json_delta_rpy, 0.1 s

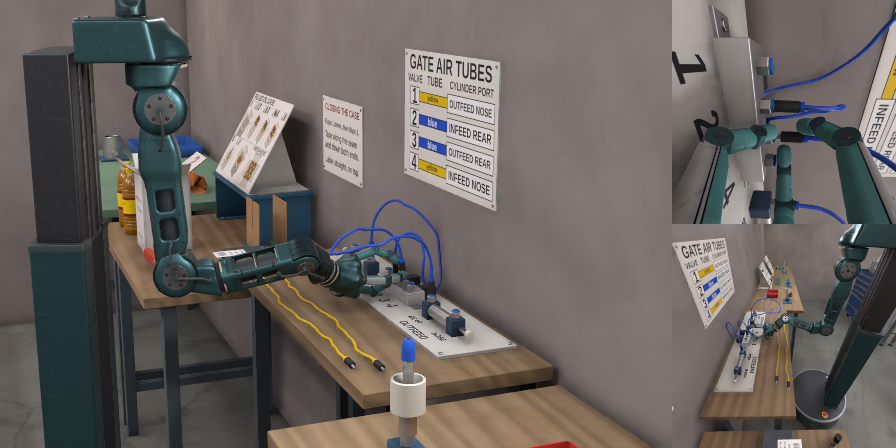R 558 140 67, 94 33 -3, 19 -46 87, 27, tips 0 -17 148, 22 13 153, -19 11 152. Base. Camera 398 -2044 697, 1 97 -23, 100 -1 -1

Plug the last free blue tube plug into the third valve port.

{"arm": {"position": {"x": -0.4, "y": 0.3, "z": 4.9}, "grip": 0.26, "thumb": {"thumb_x": 0.0, "thumb_y": -1.5, "thumb_z": 1.9}, "middle": {"middle_x": 1.6, "middle_y": -0.9, "middle_z": 0.1}}}
